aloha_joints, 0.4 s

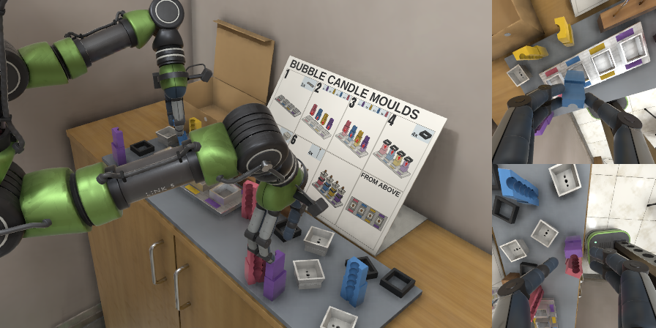R joints 33 -17 122 22 -71 146, 373 -369 134, 0 0 -100, -100 1 0, 46, tips 0 -32 145, 12 31 147, -12 31 147. L joints -18 16 89 36 -110 82, 521 28 152, 10 5 -99, -58 -81 -9, 27, tips 0 22 145, 12 -22 146, -12 -22 146. Torso joints 837. Base. Camera -136 -716 678, 65 54 -54, 65 -76 3
[-0.307, 0.281, 1.550, 0.628, -1.925, 1.426, 0.21, 0.000, 0.022, 0.145, 0.012, -0.022, 0.146, -0.012, -0.022, 0.146, 0.584, -0.303, 2.123, 0.377, -1.231, 2.546, 0.37, 0.000, -0.032, 0.145, 0.012, 0.031, 0.147, -0.012, 0.031, 0.147, 0.837, 0.000, 0.000, 0.000]

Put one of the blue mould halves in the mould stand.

[-0.259, 0.403, 1.319, 0.731, -1.735, 1.927, 0.09, 0.000, 0.014, 0.143, 0.012, -0.015, 0.144, -0.012, -0.014, 0.145, 0.586, -0.306, 2.126, 0.379, -1.231, 2.543, 0.37, 0.000, -0.032, 0.145, 0.012, 0.032, 0.147, -0.012, 0.032, 0.147, 0.837, 0.000, 0.000, 0.000]
